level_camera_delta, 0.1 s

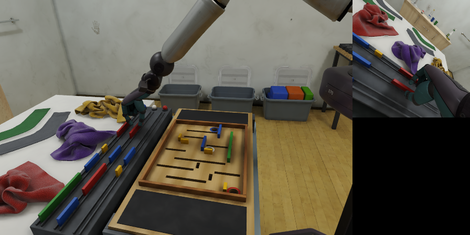R -167 395 752, 0 100 0, -96 0 26, 8, tips 15 30 125, 15 64 125, 6 43 74, -10 40 66, -22 39 60. Base. Camera 481, -3 45 89, 100 6 0

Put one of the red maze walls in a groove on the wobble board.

R500513502500500500494t500505500i500496500m500500500r500500500l500500500 B500500500
